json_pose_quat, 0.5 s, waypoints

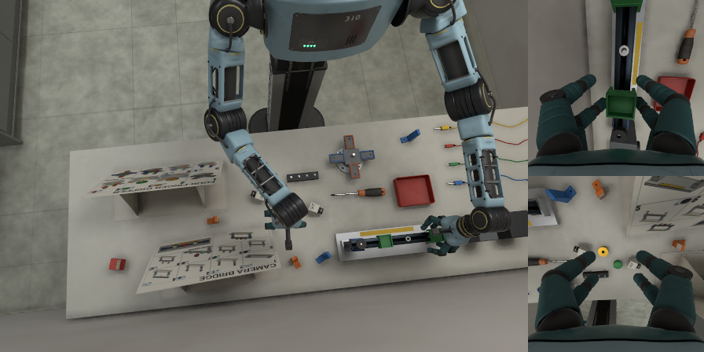R 522 -141 247, 0 0 -100, -6 -100 0, 53, tips 18 -34 131, 19 34 131, -19 34 131, -19 -34 131. L 622 306 231, 13 -22 -97, -99 -2 -12, 52, tips 18 34 131, 19 -34 131, -19 -18 129, -19 35 133. Base. Camera 634 -224 1315, -23 3 -97, 11 99 1
{"right": {"position": [0.522, -0.141, 0.247], "rotation": [0.000, -1.000, 0.028, 0.001], "gripper": 0.053, "thumb": [0.018, -0.034, 0.131], "index": [0.019, 0.034, 0.131], "middle": [-0.019, 0.034, 0.131], "ring": [-0.019, -0.034, 0.131]}, "left": {"position": [0.622, 0.306, 0.231], "rotation": [0.036, 0.703, -0.699, 0.125], "gripper": 0.052, "thumb": [0.018, 0.034, 0.131], "index": [0.019, -0.034, 0.131], "middle": [-0.019, -0.018, 0.129], "ring": [-0.019, 0.035, 0.133]}, "base": [0.000, 0.000, 0.000]}

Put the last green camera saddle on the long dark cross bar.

{"right": {"position": [0.522, -0.140, 0.248], "index": [0.019, 0.035, 0.131], "middle": [-0.019, 0.035, 0.131]}, "left": {"position": [0.623, 0.304, 0.213], "rotation": [0.031, 0.705, -0.699, 0.116], "gripper": 0.051, "thumb": [0.018, 0.035, 0.131], "middle": [-0.019, -0.007, 0.125], "ring": [-0.019, 0.020, 0.131]}}
